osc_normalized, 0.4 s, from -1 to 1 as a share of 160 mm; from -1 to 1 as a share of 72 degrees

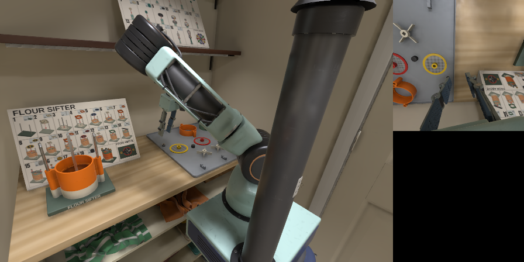R 540 -31 144, 24 9 -97, -29 96 1, 43. Base. Camera -167 374 499, 70 -59 -40, -63 -78 6

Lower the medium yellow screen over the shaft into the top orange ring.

[0.080, -0.476, -0.287, 0.001, -0.011, 0.057, 0.38, 0.000, 0.000, 0.000]
